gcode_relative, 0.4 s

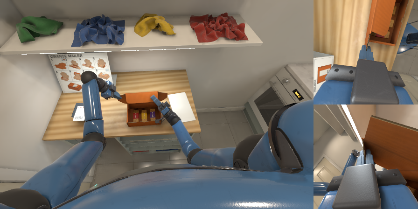R 555 -88 192, 64 54 54, 68 -8 -73, 7. L 611 126 182, 4 -43 -90, -99 12 -10, 2. Base. Camera 98 -15 854, 51 -11 -85, -21 -98 0

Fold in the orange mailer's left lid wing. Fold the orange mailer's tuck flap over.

T1 G91 G1 X-6.6 Y-1.6 Z10.6 A2.6 B21.4 C1.1 S31.5
T2 G91 G1 X0.0 Y0.0 Z0.0 A0.0 B0.0 C0.0 S0.0
